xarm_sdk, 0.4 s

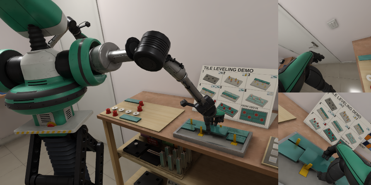R 145 -688 908, 15 -4 -99, 86 -49 15, 43, tips 14 15 124, 23 73 126, 6 73 125, -10 42 56, -22 42 51. L 548 60 1295, 0 0 -100, -100 0 0, 96, tips 15 12 123, 21 -106 124, 4 -106 125, -13 -107 122, -28 -104 102. Base. Camera -705 -555 1412, 92 21 -33, 18 -97 -13
right.set_servo_cartesian([144.8, -687.9, 908.4, 171.5, -2.1, 60.8])
right.set_gripper_position(378)
right.move_thumb(13.9, 15.0, 124.4)
right.move_index(23.3, 72.8, 125.6)
right.move_middle(6.0, 72.7, 125.4)
right.move_ring(-10.0, 42.2, 56.2)
right.move_little(-21.8, 42.0, 51.1)
left.set_servo_cartesian([548.0, 60.0, 1294.7, 180.0, 0.0, -90.0])
left.set_gripper_position(850)
left.move_thumb(15.1, 12.0, 123.1)
left.move_index(21.1, -105.7, 124.2)
left.move_middle(4.0, -106.2, 125.3)
left.move_ring(-12.5, -106.9, 121.5)
left.move_little(-28.1, -104.4, 102.2)
base.move(0.0, 0.0, 0.0)

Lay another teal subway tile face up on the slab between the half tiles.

right.set_servo_cartesian([145.2, -688.4, 895.2, 171.3, -2.0, 61.3])
right.set_gripper_position(246)
right.move_thumb(15.5, 35.5, 121.3)
right.move_index(22.4, 62.4, 123.5)
right.move_middle(5.5, 62.5, 122.6)
right.move_ring(-10.5, 41.7, 56.7)
right.move_little(-21.5, 42.1, 51.2)
left.set_servo_cartesian([548.1, 60.5, 1294.7, 179.9, 0.0, -90.0])
base.move(0.2, 0.1, 0.0)
